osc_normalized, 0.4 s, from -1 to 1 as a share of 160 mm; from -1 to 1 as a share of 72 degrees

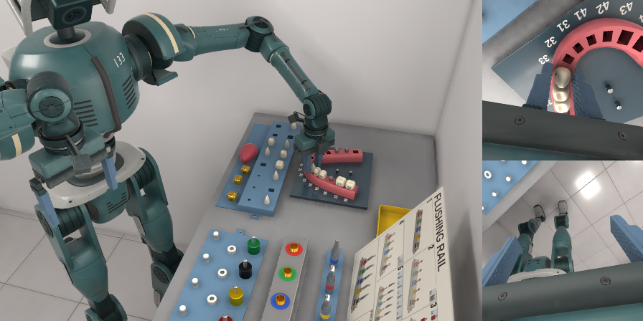R 358 -213 370, 0 0 -100, 0 -100 0, 110. L 405 458 55, 0 1 -100, 34 94 1, 25. Base. Camera 982 -467 923, -54 58 -62, 74 67 -3

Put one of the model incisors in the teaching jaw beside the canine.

[0.000, 0.000, 0.000, 0.000, 0.000, 0.000, -1.00, -0.046, -0.052, 0.201, 0.000, 0.000, -0.058, 0.54, 0.000, 0.000, 0.000]
